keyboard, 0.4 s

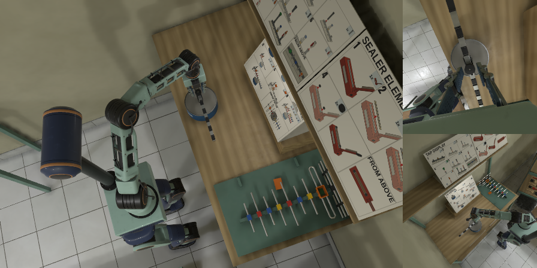R -197 1589 738, 0 100 0, 96 0 28, 40. Base. Camera 1782, -11 94 31, 99 11 0

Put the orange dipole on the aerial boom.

> d4 r19 s4 j1
